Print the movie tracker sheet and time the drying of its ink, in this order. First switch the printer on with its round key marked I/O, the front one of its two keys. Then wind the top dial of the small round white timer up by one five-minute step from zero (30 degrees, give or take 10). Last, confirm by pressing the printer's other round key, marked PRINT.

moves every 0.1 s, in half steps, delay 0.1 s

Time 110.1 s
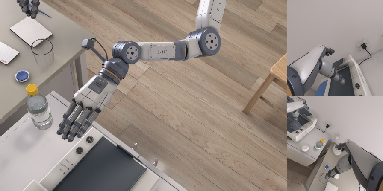C558 R446672428501600500441500419096t515488623i521606624m504606625r487607622l472604602e434655505 L473697350471583452543556571096t515512623i521394624m504394626r488393622l472397603e557691417

hold
hold
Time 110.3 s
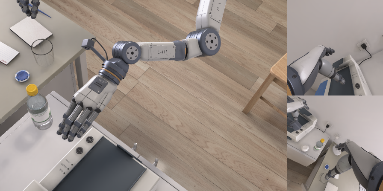C558 R446672428501600500441500419096t515488623i521606624m504606625r487607622l472604602e434655505 L473697350471583452543556571096t515512623i521394624m504394626r488393622l472397603e557691417

hold
hold
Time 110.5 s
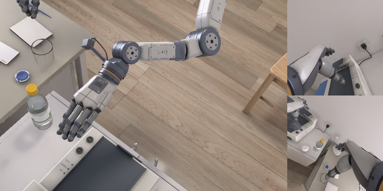C558 R446672428501600500441500419096t515488623i521606624m504606625r487607622l472604602e434655505 L473697350471583452543556571096t515512623i521394624m504394626r488393622l472397603e557691418

hold
hold
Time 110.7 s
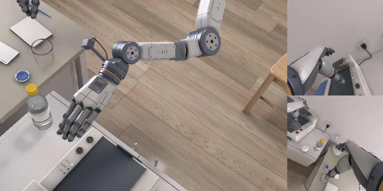C558 R446672428501600500441500419096t515488623i521606624m504606625r487607622l472604602e434655505 L473697350471583452543556571096t515512623i521394624m504394626r488393622l472397603e557691418

hold
hold
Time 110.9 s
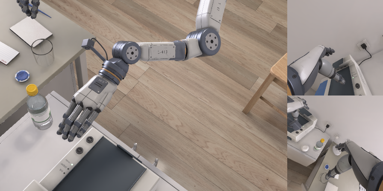C558 R446672428501600500441500419096t515488623i521606624m504606625r487607622l472604602e434655505 L473697350471583452543556571096t515512623i521394624m504394626r488393622l472397603e557691418

hold
hold
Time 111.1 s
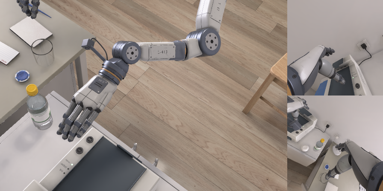C558 R446672428501600500441500419096t515488623i521606624m504606625r487607622l472604602e434655505 L473697350471583452543556571096t515512623i521394624m504394626r488393622l472397603e557691418

hold
hold
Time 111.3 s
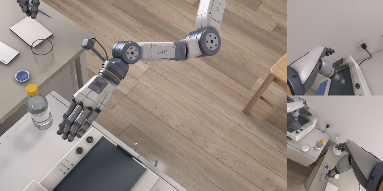C558 R446672428501600500441500419096t515488623i521606624m504606625r487607622l472604602e434655505 L473697350471583452543556571096t515512623i521394624m504394626r488393622l472397603e557691418

hold
hold
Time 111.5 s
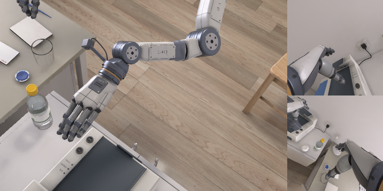C558 R446672428501600500441500419096t515488623i521606624m504606625r487607622l472604602e434655505 L473697350471583452543556571096t515512623i521394624m504394626r488393622l472397603e557691418

hold
hold
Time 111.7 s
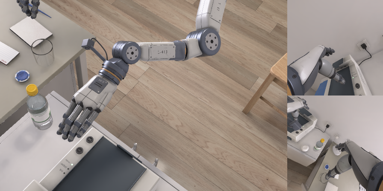C558 R446672428501600500441500419096t515488623i521606624m504606625r487607622l472604602e434655505 L473697350471583452543556571096t515512623i521394624m504394626r488393622l472397603e557691418

hold
hold
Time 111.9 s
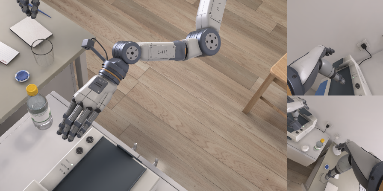C558 R446672428501600500441500419096t515488623i521606624m504606625r487607622l472604602e434655505 L473697350471583452543556571096t515512623i521394624m504394626r488393622l472397603e557691418

hold
hold
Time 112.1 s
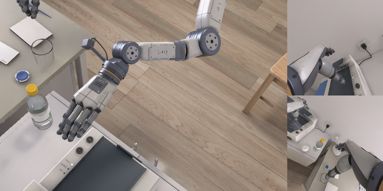C558 R446672428501600500441500419096t515488623i521606624m504606625r487607622l472604602e434655505 L473697350471583452543556571096t515512623i521394624m504394626r488393622l472397603e557691418

hold
hold
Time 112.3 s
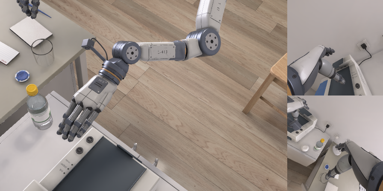C558 R446672428501600500441500419096t515488623i521606624m504606625r487607622l472604602e434655505 L473697350471583452543556571096t515512623i521394624m504394626r488393622l472397603e557691418

hold
hold
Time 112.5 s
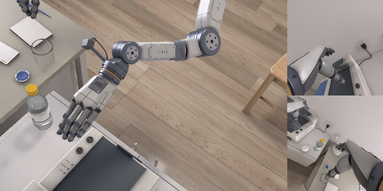C558 R446672428501600500441500419096t515488623i521606624m504606625r487607622l472604602e434655505 L473697350471583452543556571096t515512623i521394624m504394626r488393622l472397603e557691418

hold
hold
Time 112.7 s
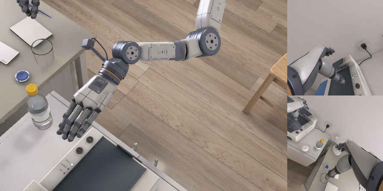C558 R446672428501600500441500419096t515488623i521606624m504606625r487607622l472604602e434655505 L473697350471583452543556571096t515512623i521394624m504394626r488393622l472397603e557691418

hold
hold
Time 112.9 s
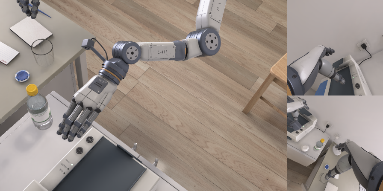C558 R446672428501600500441500419096t515488623i521606624m504606625r487607622l472604602e434655505 L473697350471583452543556571096t515512623i521394624m504394626r488393622l472397603e557691418

hold
hold
